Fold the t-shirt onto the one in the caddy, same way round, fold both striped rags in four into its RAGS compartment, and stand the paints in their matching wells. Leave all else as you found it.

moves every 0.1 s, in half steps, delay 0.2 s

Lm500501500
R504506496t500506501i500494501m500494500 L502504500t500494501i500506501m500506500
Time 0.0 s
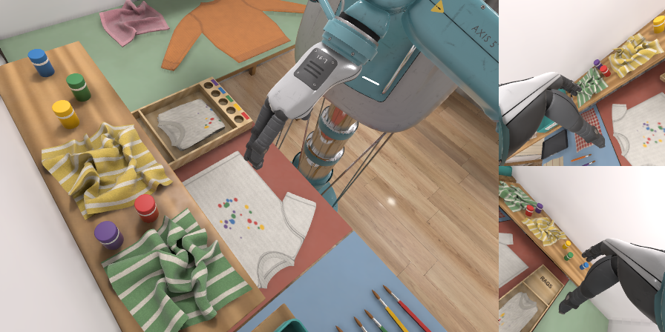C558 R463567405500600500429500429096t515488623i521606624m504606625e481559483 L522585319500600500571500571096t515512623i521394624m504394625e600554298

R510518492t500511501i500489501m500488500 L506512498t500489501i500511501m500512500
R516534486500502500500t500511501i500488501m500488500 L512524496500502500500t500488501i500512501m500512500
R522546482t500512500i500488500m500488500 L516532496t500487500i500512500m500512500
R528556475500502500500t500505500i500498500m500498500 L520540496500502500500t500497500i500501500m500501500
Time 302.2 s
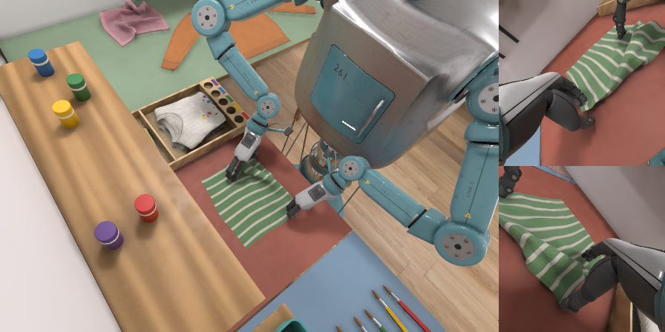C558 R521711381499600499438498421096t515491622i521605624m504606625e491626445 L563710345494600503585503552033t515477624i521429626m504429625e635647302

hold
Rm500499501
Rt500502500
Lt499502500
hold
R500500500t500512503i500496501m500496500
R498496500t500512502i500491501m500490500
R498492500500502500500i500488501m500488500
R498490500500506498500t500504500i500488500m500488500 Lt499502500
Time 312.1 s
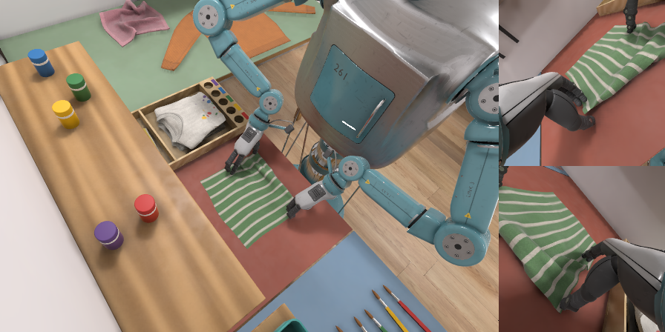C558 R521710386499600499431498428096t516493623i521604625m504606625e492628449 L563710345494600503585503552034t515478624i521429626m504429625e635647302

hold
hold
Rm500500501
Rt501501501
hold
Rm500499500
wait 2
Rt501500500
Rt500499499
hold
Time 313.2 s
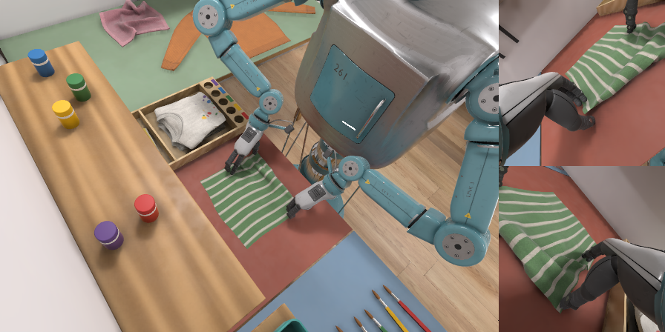C558 R521710386499600499431499428096t516493624i521604625m504606625e492628449 L563710345494600503585503552034t515478624i521429626m504429625e635647302

Rm499500500
Rt501501500
Rt501501501
Rm500499501
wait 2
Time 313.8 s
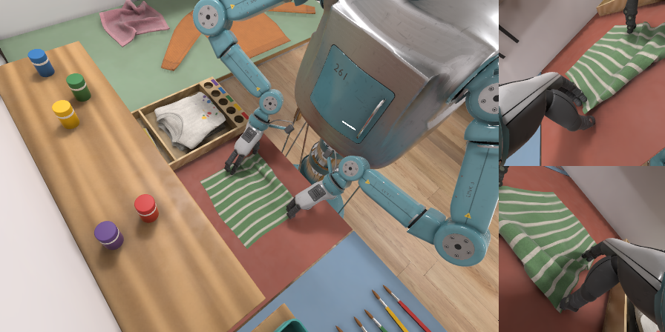C558 R521711386499600499431498428096t516493623i521604625m504607625e492628449 L563710345494600503585503552034t515478624i521429626m504429625e635647302

hold
Lt500500499
Rt500500499
Rt500499499
Rt501500500 Lt500500501
Lt500500501
Rm501499500
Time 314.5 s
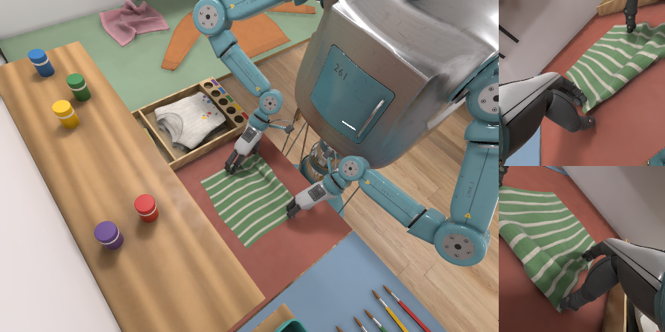C558 R521710386499600499431498428096t516493623i521604625m504607625e492628449 L563710345494600503585503552034t515478624i521429626m504429625e635647302

hold
hold
Rm500499501
Rt500500499
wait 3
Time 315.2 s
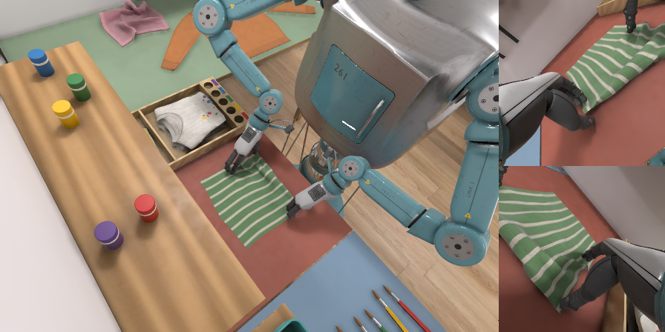C558 R521710386499600499431499428096t516493623i521604625m504607625e492628449 L563710345494600503585503552034t515478624i521429626m504429625e635647302

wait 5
Rt499500501
hold
hold
R500496500t499513502i500494500m500494500 L500490500t501506500i500495499m500495500
R498486500502502498500t500517502i500489501m500489500 L498478498498500498500t501510500i500492499m500492500
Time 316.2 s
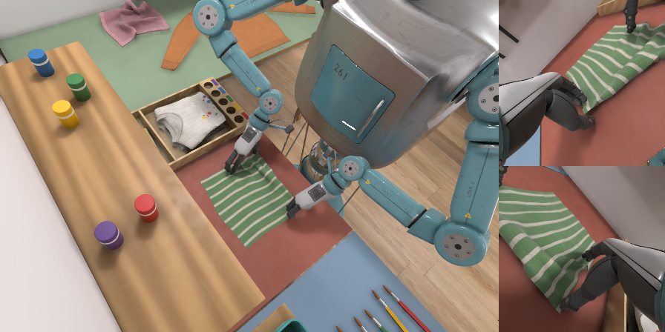C558 R521710386499600499431498428096t516492623i521604625m504606625e492628449 L563710345494600503585503552034t515478624i521429626m504429625e635647302

R496482498t500515501i500487500m500488500 L496474498t500508500i500493500
R498482498t500509500i501489500m500488500 L496480498500498496500t499504500
R496486496500506500500t500507499i501489500m500488500 L494486498
R496490496500510500500t500507500i500488500m500488500 L490488496
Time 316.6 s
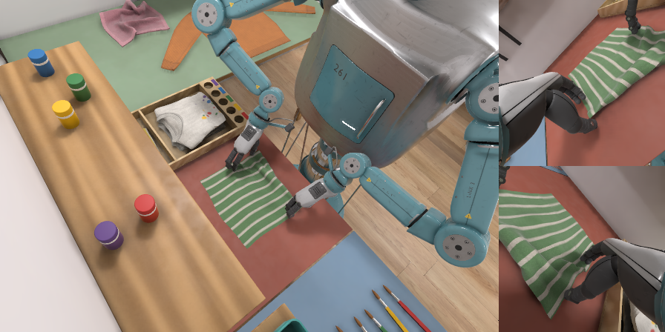C558 R521708386500600500430499429071t515508625i521592625m504595625e491627449 L563706345496600502585503552050t516486624i521421625m504421625e634646302

R496492494500510500500t500508500i500488500m500488500 L488490494498500500500
R494492494500510500500t500507500i500490500m500488500 L486492494498498500500t500499500
R492494492500510500500t500502500i500495500m500495500 L484496494498498500500
R492496492500510500500t500502500i500497500m500495500 L482496492
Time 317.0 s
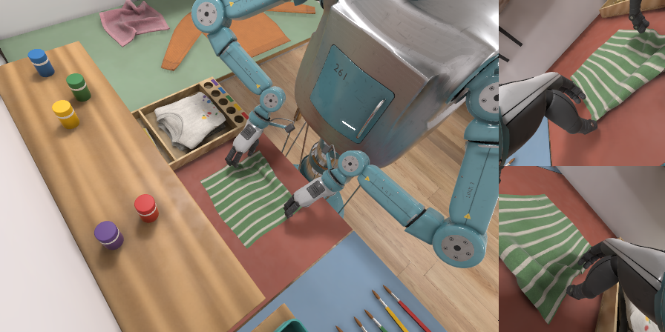C558 R520705385500600500426499433048t515517625i521578625m504580625e491626449 L561703344497600501585502553051t515486624i521421626m504421625e632646301

R492498492500508500500t500504499i500496499m500498499e500498486 L482496490
R494498492500508500500t501514497i500490498m500494499 L484498492498498498500
R492498492500510500500t500502500i500499500m500499500 L484500492
R492500494502510500500t500497501i500503501 L484500492
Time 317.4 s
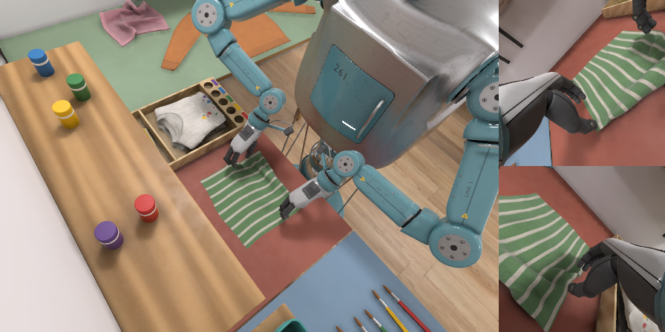C558 R518705383500600500421499439037t515521624i521572625m504574625e491627447 L557703342497600501584502554050t515486624i521421626m504421625e630646301

R492500494500510500500 L484502492
R494502492500510500500 L484502492e486496496
R494502492500510500500i500501500 L484502492e484494496
R492502494500510500500 L484502492498498500500
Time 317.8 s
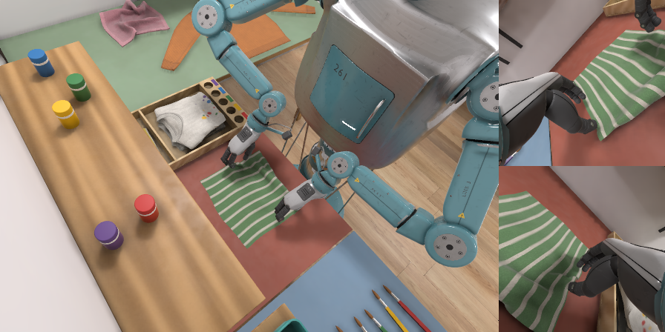C558 R516704382500600500417500445037t515521625i521572625m504573625e492627445 L553703340498600500584502555050t515486624i521421626m504421625e627646302

R492502494500510500500 L484504492
R494502496500508500500 L484504492
R496502496500508500500 L486504492
R496504496500510500500 L490504494
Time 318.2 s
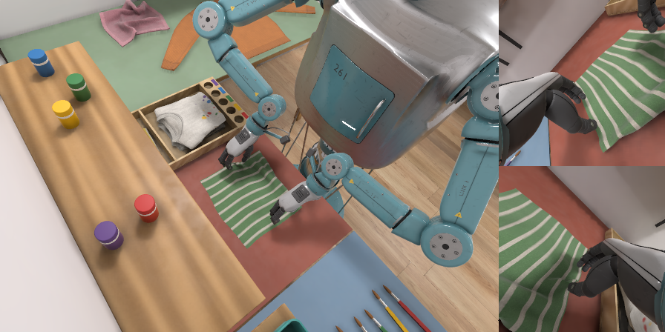C558 R515705380500600500413500451038t515520625i521573625m504573625e493628444 L550703339498600499583502555050t515486624i521421626m504421625e624646301

R496508496500508500500 L492508496
R498510498500504500500 L492514496
R498516498500502500500 L494520496
R498520500500502500500 L496524498
